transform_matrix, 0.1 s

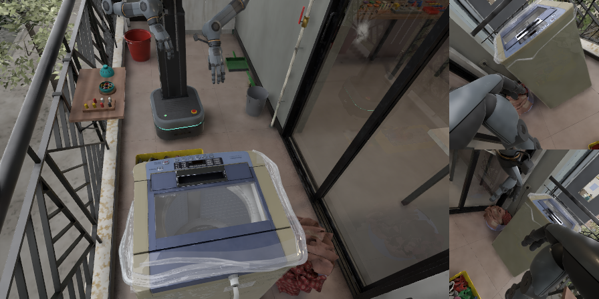R 439 -95 989, 7 3 -100, 95 31 8, 82, tips 17 0 124, 28 97 125, 6 100 125, -13 40 67. L 620 116 946, 0 0 -100, -100 0 0, 96, tips 17 13 122, 29 -106 123, 6 -107 125, -18 -107 121. Base. Camera 1742 -236 1770, -58 25 -77, 29 95 9
right matrix: -0.309 0.948 0.075 0.439 0.951 0.307 0.031 -0.095 0.007 0.081 -0.997 0.989; gripper: 0.082; thumb: 0.017 0.000 0.124; index: 0.028 0.097 0.125; middle: 0.006 0.100 0.125; ring: -0.013 0.040 0.067
left matrix: 0.001 -1.000 0.000 0.620 -1.000 -0.001 0.000 0.116 0.000 0.000 -1.000 0.946; gripper: 0.096; thumb: 0.017 0.013 0.122; index: 0.029 -0.106 0.123; middle: 0.006 -0.107 0.125; ring: -0.018 -0.107 0.121
base: 0.000 0.000 0.000

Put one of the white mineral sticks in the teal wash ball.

right matrix: -0.258 0.964 0.068 0.464 0.966 0.257 0.023 -0.141 0.005 0.072 -0.997 0.987; gripper: 0.063; thumb: 0.017 0.012 0.124; index: 0.027 0.087 0.125; middle: 0.006 0.088 0.125
